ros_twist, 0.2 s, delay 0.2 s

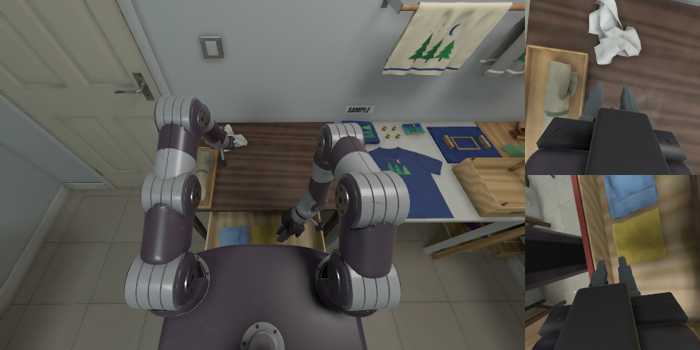R 251 -71 812, -30 47 -83, 94 0 -34, 22. L 628 162 904, 50 -3 -87, -4 -100 1, 32. Base. Head 0 57. Camera 14 0 1631, 54 0 -84, 0 -100 0

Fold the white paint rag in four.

right_twist: {linear: {x: 0.000, y: 0.000, z: 0.000}, angular: {x: 0.00, y: 0.00, z: 0.00}}
right_gripper: {position: 0.022}
left_twist: {linear: {x: 0.002, y: -0.004, z: -0.004}, angular: {x: 0.01, y: 0.01, z: 0.01}}
left_gripper: {position: 0.032}
cmd_vel: {linear: {x: 0.000, y: 0.000}, angular: {z: 0.00}}
head: {pan: 0.00, tilt: 0.00}
